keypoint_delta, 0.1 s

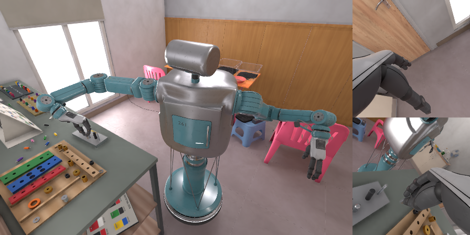R -476 561 701, 13 99 -2, 99 -13 -11, 1, tips 15 39 124, 24 55 125, 6 56 125. L 579 626 527, 0 100 0, 33 0 95, 96, tips 15 12 123, 21 -106 124, 4 -106 125. Base. Camera 676, -1 56 83, 100 1 0

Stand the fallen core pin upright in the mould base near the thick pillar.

R486502543505499503497500508t501508497i499497499m500496498 L500500500 B500500500
